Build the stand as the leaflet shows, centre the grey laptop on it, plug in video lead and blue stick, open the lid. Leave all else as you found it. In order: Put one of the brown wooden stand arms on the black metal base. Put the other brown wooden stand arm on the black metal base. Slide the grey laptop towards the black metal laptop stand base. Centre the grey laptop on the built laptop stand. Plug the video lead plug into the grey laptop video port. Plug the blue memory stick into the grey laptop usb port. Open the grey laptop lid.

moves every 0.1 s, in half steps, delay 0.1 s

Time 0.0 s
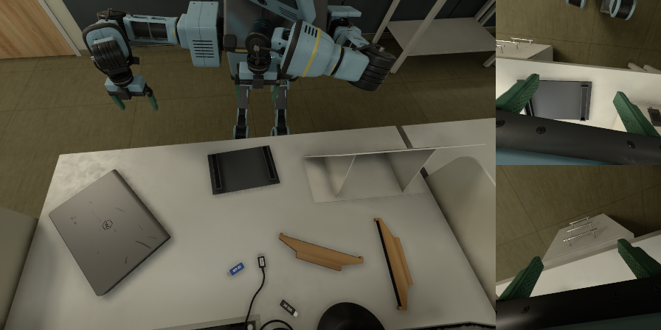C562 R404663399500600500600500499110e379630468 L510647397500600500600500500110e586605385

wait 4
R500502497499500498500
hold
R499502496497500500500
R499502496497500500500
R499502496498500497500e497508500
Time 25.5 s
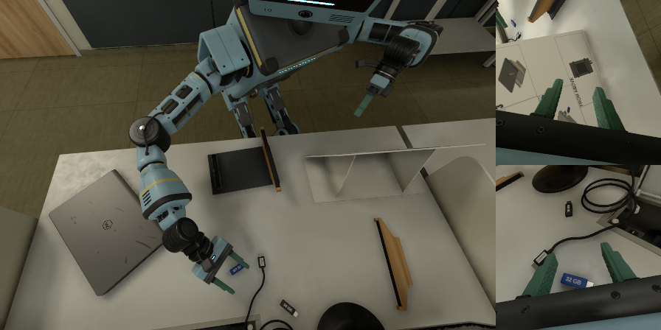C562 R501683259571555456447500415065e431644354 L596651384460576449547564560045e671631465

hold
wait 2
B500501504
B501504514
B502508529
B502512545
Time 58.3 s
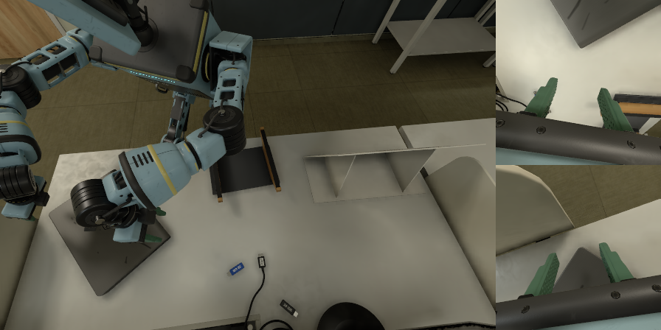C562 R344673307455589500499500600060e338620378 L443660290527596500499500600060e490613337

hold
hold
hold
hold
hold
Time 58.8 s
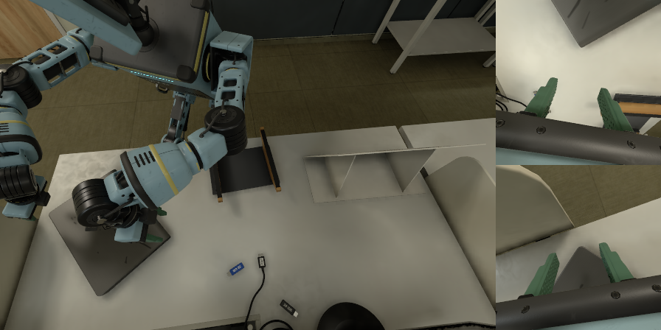C562 R344673307455589500499500600060e338620377 L444660290526596500499500600060e491613337

R497528500 L499536498
R496556501 L496574498
R497562500 L496596498
R499548498 L497592500
R500528500 L500576500e502534496
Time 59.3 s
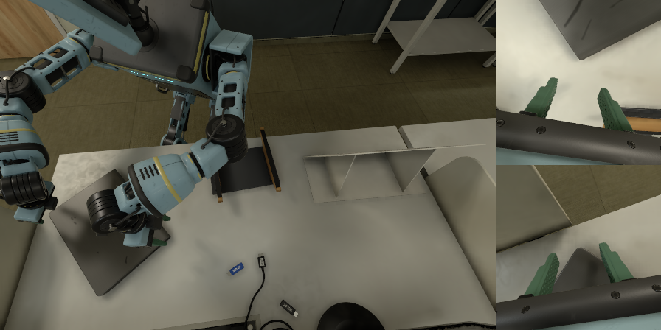C562 R344683306455589500499500600060e338625377 L443676290526596500499500600060e491620336

L500556500e502522499
L498530501e500508500
Le500502500
hold
hold
hold
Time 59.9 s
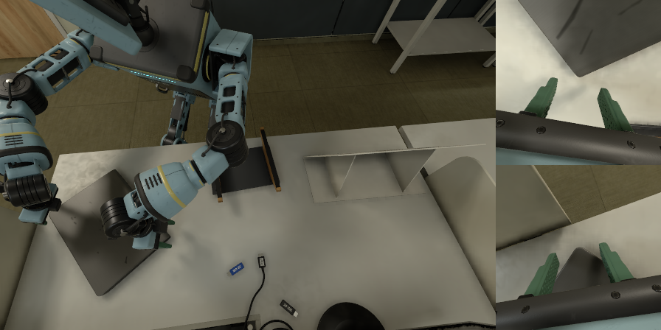C562 R344685306455589500499500600060e338627377 L443686290526597500499500600060e491625335

hold
L502500499
L503500498
hold
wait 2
R490520500 L493522500500502500500
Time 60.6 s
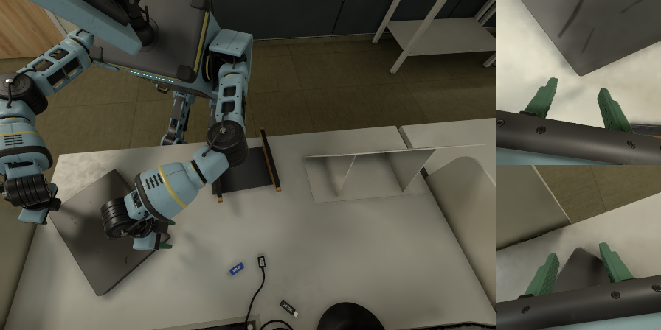C562 R344685306455589500499500600060e338627377 L443686289526597500499500600060e491625335

R486540500 L486544500
R493544500500502500500 L481544501
R507530500 L481528501
R520514501 L481512501
R524504500 L478504501
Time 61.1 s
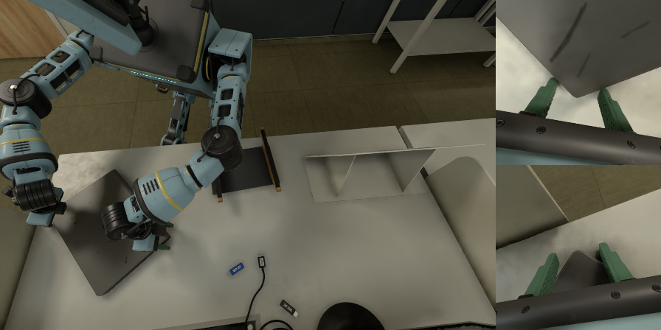C562 R343693307454589500500500600060e338631377 L440694290526597500500500600060e488630335

R533502498e519496492 L476502500
R540504498e518494494 L474502501501502502500
R540504498 L474502501502504503497
L474502501501502504508
hold
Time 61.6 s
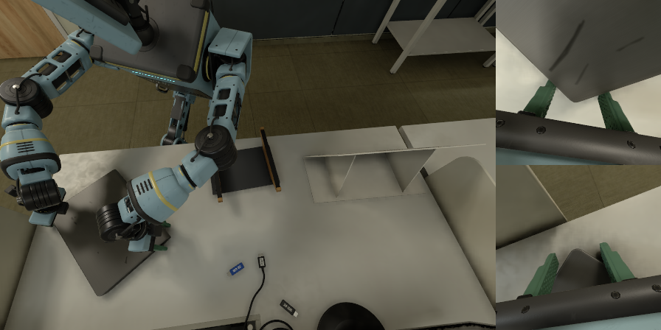C562 R343693307452588501502500600062e339631376 L438694289529596500499500600062e483630335

R541504495500496493500 L475502503500502507500
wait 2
R541506510500502493500 L478502496500508507500
R546506526500510493500 L479502491500516507500
R551506545500518493497 L480504485500524507500
R556508561501524492500 L476504483501530504500
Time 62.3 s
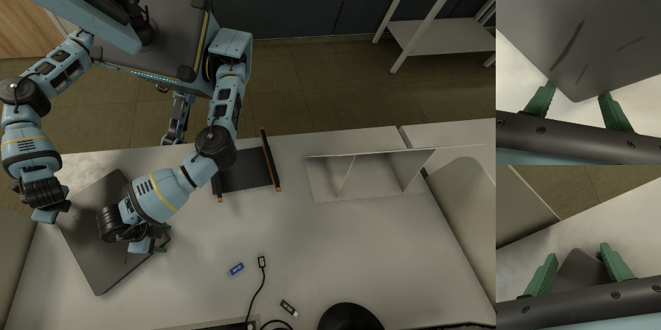C562 R345692310452588502507501600063e338630377 L438693287528596499505500600062e483631335

R563508571501528492500 L470504482501536504500
R562508574501532492500e488500504 L464504484502538506500
R567508573501534492500e494494502 L458504486502540506500
R570508571500534493500e500486500 L456504490502540506500
R573508568500534493500e504482499 L449504494505542507500
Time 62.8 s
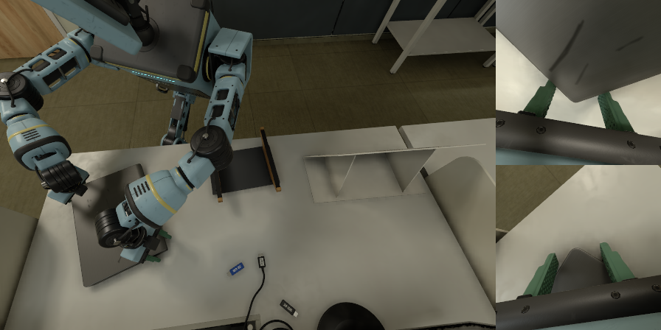C562 R355692330455588516537502593062e332629380 L436693280527596490535500594062e480631335

R575508564500536493500e509478499 L446504497505542507500
R577508560500536493500e513490494 L441504503505542507500
R578510558500536493500e511500495 L439504507503542505500
R580510554497536492500 L435504512505544507500
R584510549497538492500 L431504517506546505500
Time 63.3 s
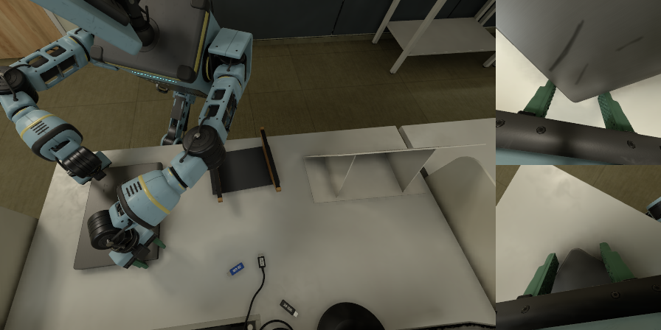C562 R369692349463588531565501576062e331624380 L430693274522596482563500578062e475632336

R585510543497538492500 L430504523506546505500
R583510537495538493500 L426504528506546505500
R584510531495538493500 L426504533509546506500
R585510526494538495500e524508488 L425504539509546506500
R583510520493538493500e525504487 L426504545508546504500e487494502
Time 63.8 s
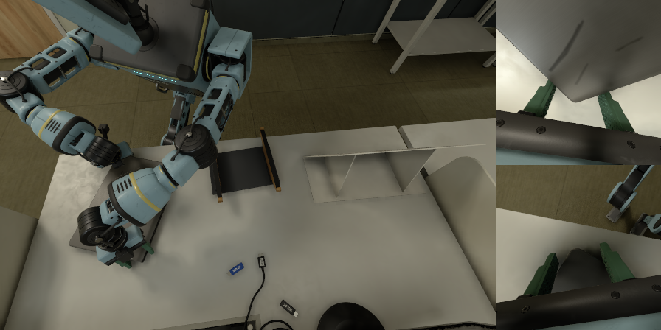C562 R386692364475587542587501550062e334627379 L419693273515596475585500553062e469633338

R582510515491538494500 L425504551508546504500e490494503
R582510508492538496500 L427504557510546503500e493492505
R580510502492538496500 L428504561511546505500
R578510496490540497500e526524489 L430504567511548502500
R573510489490538497500 L433504572511546502500
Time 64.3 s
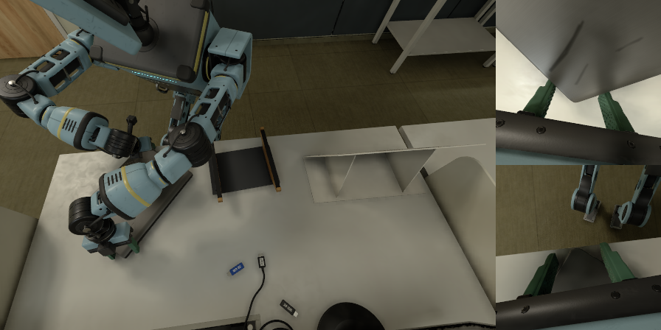C562 R406692375491587548598501518062e339628376 L406693277506595471598500521062e466632338

R563510482489536498500 L441504572511542502500
R555510478490532500500 L451504572511538502500
R542510473490526500500 L460504568511532502500
R526510467490520500500 L471504560512526499500
R509510464 L482504550
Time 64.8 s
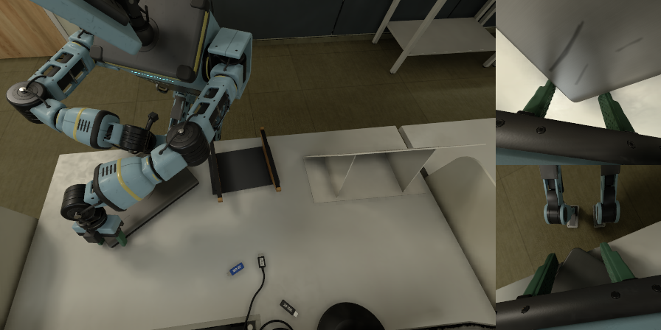C562 R420692380503587549600501493062e346632374 L396693285498595470600500495063e464632339

R496510463490504500504 L492504540512510499510
R494510475 L494504526512508499504
R494508495 L496504505
R496506512 L498504484
R499504526 L499502471
